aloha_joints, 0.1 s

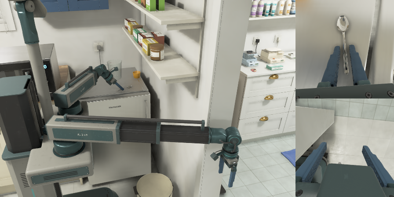R joints 20 153 190 0 -90 -20, 748 -425 812, 0 0 -100, 0 -100 0, 80. L joints 58 12 3 28 -62 131, 413 567 866, 60 18 -77, 29 -96 0, 20. Torso joints 561. Camera 188 -1194 1706, 21 86 -47, 97 -25 -1
[1.017, 0.012, 0.003, 0.496, -1.077, 2.289, 0.25, 0.350, 0.153, 0.190, -0.001, -1.572, -0.351, 1.00, 0.561]

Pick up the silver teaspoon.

[1.018, 0.012, 0.003, 0.496, -1.077, 2.288, 0.23, 0.350, 0.153, 0.190, -0.001, -1.572, -0.350, 1.00, 0.561]
